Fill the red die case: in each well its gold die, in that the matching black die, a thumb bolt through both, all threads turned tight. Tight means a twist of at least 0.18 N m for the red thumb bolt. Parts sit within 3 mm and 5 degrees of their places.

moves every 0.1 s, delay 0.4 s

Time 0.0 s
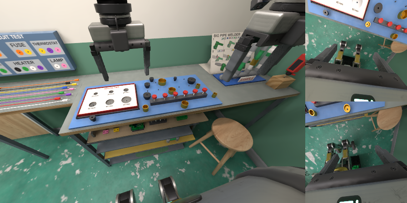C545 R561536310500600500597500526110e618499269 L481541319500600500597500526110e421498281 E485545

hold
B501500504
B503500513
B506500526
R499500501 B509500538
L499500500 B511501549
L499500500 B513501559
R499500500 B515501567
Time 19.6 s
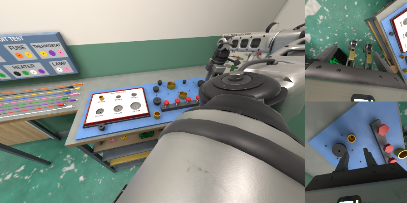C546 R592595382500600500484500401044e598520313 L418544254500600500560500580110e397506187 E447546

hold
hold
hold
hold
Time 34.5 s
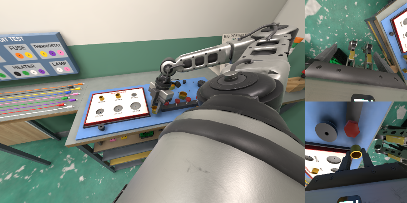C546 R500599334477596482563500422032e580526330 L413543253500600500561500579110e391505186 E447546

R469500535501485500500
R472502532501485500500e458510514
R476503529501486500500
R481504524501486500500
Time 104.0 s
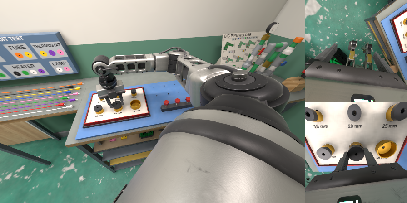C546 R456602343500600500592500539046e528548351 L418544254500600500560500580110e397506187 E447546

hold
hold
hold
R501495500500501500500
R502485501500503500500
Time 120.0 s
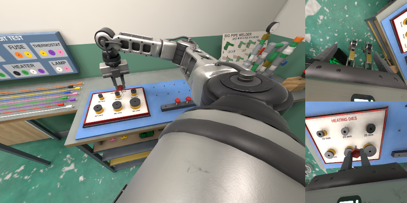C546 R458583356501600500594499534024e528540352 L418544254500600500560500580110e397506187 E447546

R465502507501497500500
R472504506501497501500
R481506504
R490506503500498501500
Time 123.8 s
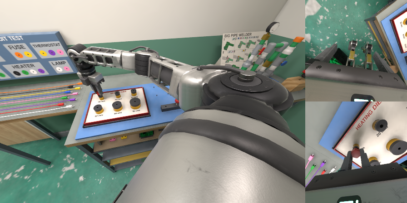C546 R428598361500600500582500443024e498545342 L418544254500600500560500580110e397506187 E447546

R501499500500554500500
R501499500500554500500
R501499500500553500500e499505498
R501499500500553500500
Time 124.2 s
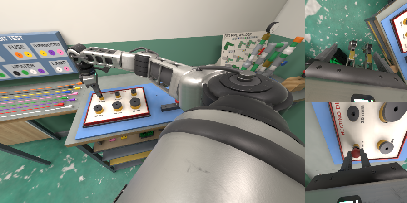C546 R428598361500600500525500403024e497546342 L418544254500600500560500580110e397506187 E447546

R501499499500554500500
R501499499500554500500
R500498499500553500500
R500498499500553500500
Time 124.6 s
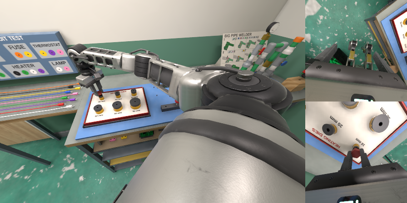C546 R428598362500600500439500420024e497548341 L418544254500600500560500580110e397505187 E447546

R500498499500554500500
R500498499500554500500
R500498499500553500500
R500498499500553500500
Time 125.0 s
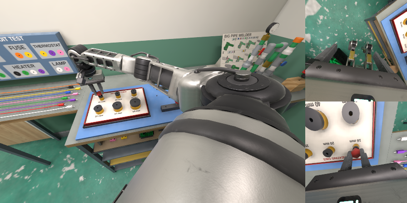C546 R428598362500600500402500479024e497549341 L418544254500600500560500580110e397506187 E447546

R500498499500553500500e498506497
R500498499500550500500
R500498499500531500500
R500498499500511500500
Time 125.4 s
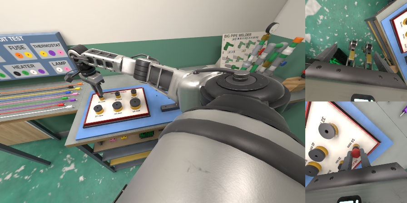C546 R428598362500600500424500565024e497551340 L418544254500600500560500580110e397506187 E447546

hold
hold
R500498500500500500511
hold
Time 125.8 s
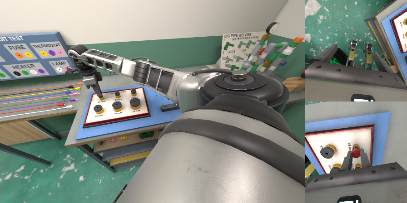C546 R428598361500600500471500596024e496553339 L418544254500600500560500580110e397506187 E447546

hold
hold
R500501500500496500500
R500500500500477500500
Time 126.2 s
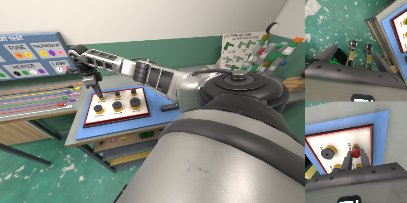C546 R428598361500600500472500596035e496553339 L418544254500600500560500580110e397506187 E447546

R500500500500458500500
R500500500500449500500
R500500500500447500500
R500500500500447500500
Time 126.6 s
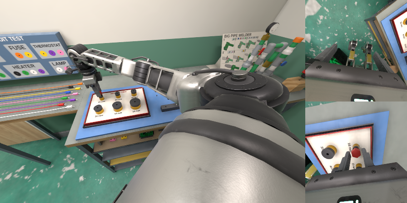C546 R428598361500600500470500595035e496553339 L418544254500600500560500580110e397506187 E447546

R500501500500447500500
R500500500500447500500
R500500500500447500500
R500500500500447500500
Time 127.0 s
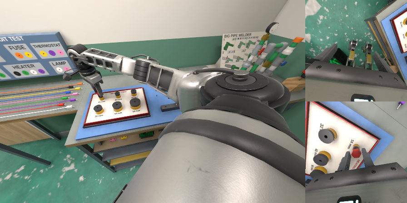C546 R428598361500600500410500544035e497550340 L418544254500600500560500580110e397506187 E447546

R500501500500447500500
R500500500500446500500
R500500501500446500500
R500500500500447500500
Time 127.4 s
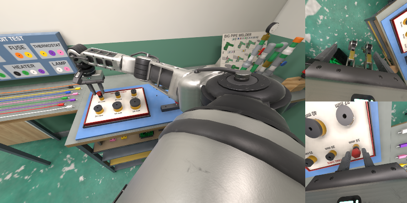C546 R428598361500600500406500466035e497548341 L418544254500600500560500580110e397506187 E447546

R500500500500447500500
R500500500500447500500
R500500500500447500500
R500500500500447500500
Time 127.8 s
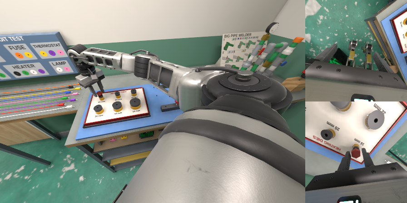C546 R428598361500600500460500408035e497547342 L418544254500600500560500580110e397506187 E447546

R500500500500447500500
R501501500499447500500
R500500500500447500500
R500500500500447500500
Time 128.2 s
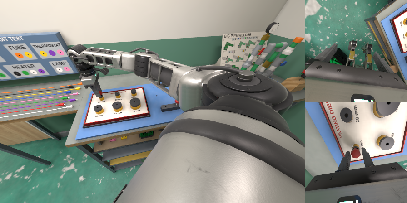C546 R428598361500600500529500404035e497546342 L418544254500600500560500580110e397506187 E447546

R500500500500446500500
R500500501500447500500
R500500500500447500500e499500500
R500500499500447500500
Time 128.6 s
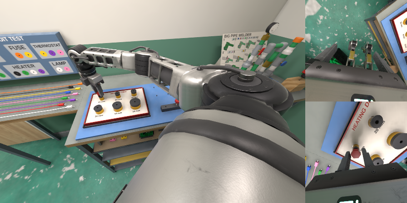C546 R428598361500600500589500454035e498545342 L418544254500600500560500580110e397506187 E447546

R500501499500450500500
R500501500500469500500
R500500501500489500500
hold
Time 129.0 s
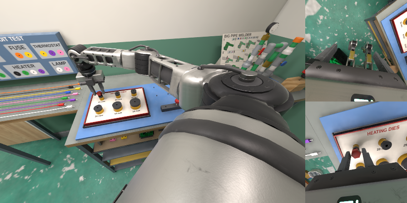C546 R428598361500600500591500542035e498544343 L418544254500600500560500580110e397506187 E447546

R500500500
R500500499500501499465
hold
R500500500500500500500
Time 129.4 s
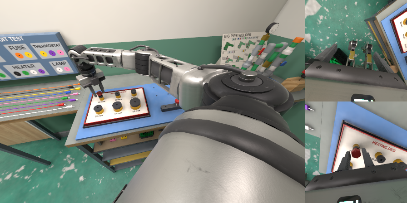C546 R428598361500600500568500573035e498544343 L418544254500600500560500580110e397506187 E447546

hold
R500500500500504500500
R500500500500522500500
R500500500500542500500
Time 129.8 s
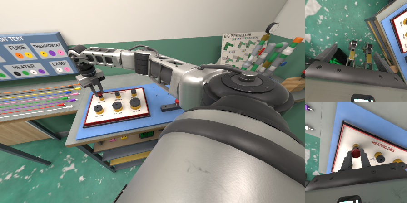C546 R428598361500600500569500572024e498544343 L418544254500600500560500580110e397506187 E447546

R500500500500551500500
R500500500500553500500
R500500500500554500500
R500500500500554500500
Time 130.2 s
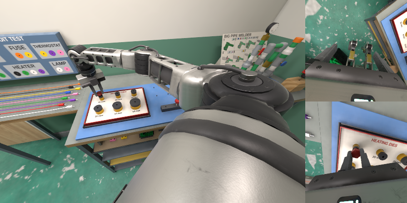C546 R428598361500600500584500555024e498544342 L418544254500600500560500580110e397506187 E447546

R500500500500553500500
R500500500500553500500e500507498
R501500500500553500500
R501500500500554500500
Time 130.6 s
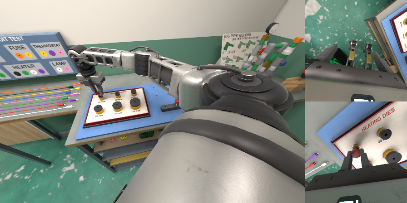C546 R428599361500600500595500468024e498545342 L418544254500600500560500580110e397506187 E447546

R501500500500554500500
R501500500500553500500
R501500500500553500500
R501500500500553500500
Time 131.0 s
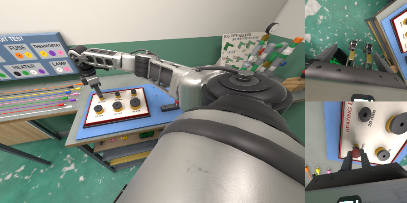C546 R424597360500600500542500409024e493546340 L413543253500600500561500579110e391505186 E447546

R501500499500553500500
R501500499500554500500
R501500499500554500500
R501500499500553500500
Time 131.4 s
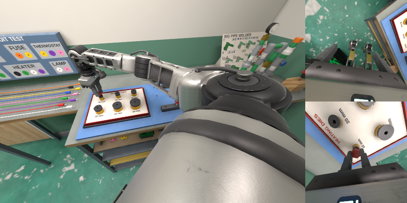C546 R424597360500600500464500407024e493547340 L413543253500600500561500579110e391505186 E447546

R501500499500553500500
R500500499500553500500
R500500499500553500500
R500500499500553500500
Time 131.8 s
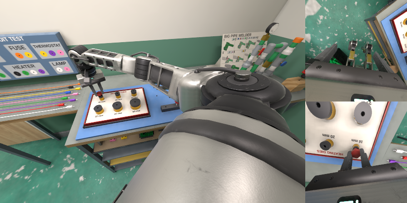C546 R424598360499600500408500462024e493548339 L413543253500600500561500579110e391505186 E447546

R500500499500553500500
R500500499500553500500
R500500499500553500500
R500500499500550500500
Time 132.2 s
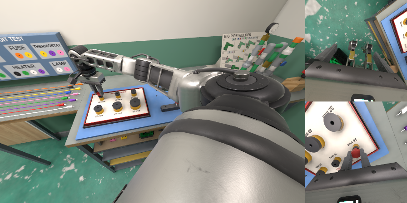C546 R424598360500600500408500540024e492550339 L413543253500600500561500579110e391505186 E447546

R500500499500531500500
R500500499500511500500
hold
hold
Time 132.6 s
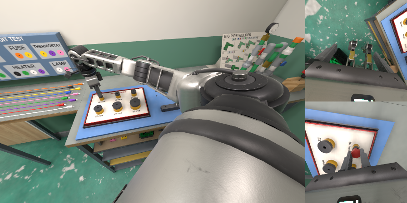C546 R424598360500600500456500590024e492551338 L413543253500600500561500579110e391505186 E447546

R500500499500499500511
hold
hold
R500500501500500500500
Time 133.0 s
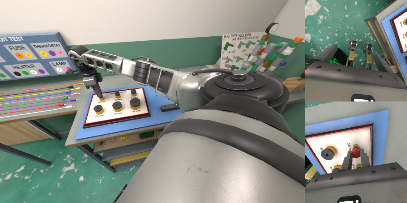C546 R424598360500600500473500596024e492551338 L413543253500600500561500579110e391505186 E447546

R500500501500497500500
R500500500500478500500
R500500500500457500500
R500499501500448500500e500499501
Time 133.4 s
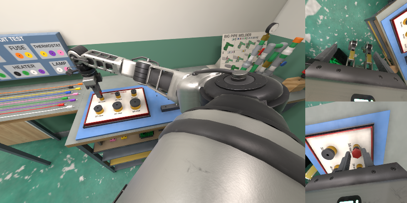C546 R424598360500600500473500596035e492552338 L413543253500600500561500579110e391505186 E447546

R500499501500447500500
R500500500500447500500
R500500500500447500500
R500501500500447500500
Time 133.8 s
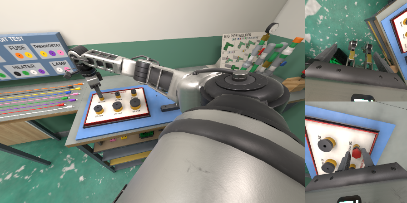C546 R424597360500600500428500569035e492551338 L413543253500600500561500579110e391505186 E447546

R500500500500447500500
R500499500500447500500
R499500499500447500500
R500501500500447500500
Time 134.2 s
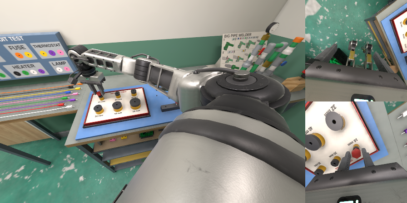C546 R428599361500600500400500496035e497550341 L418544254500600500560500580110e397506187 E447546

R500500500500447500500
R500499500500447500500
R500500500500446500500
R500500501500446500500
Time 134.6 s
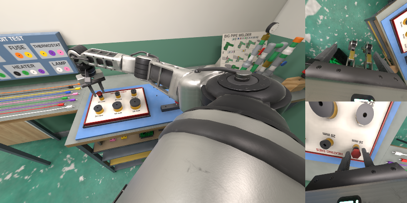C546 R428599361500600500434500425035e497548341 L418544254500600500560500580110e397506187 E447546

R500500500500447500500
R500500500500447500500
R500500500500447500500
R500500500500447500500
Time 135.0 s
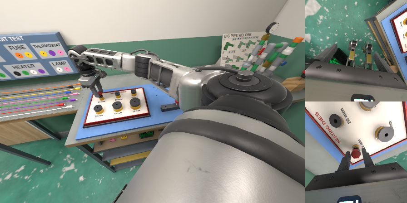C546 R428598361500600500509500400035e498547342 L418544254500600500560500580110e397506187 E447546

R500500500500447500500
R500500500500447500500
R500500500500447499500
R500500500500447499500
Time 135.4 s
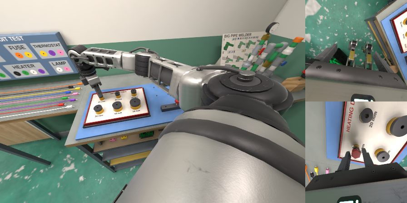C546 R428598361500600500578500437035e498545342 L418544254500600500560500580110e397506187 E447546

R500500500500446500500
R500500500500446500500
R500500500500451500500
R500500500500469500500
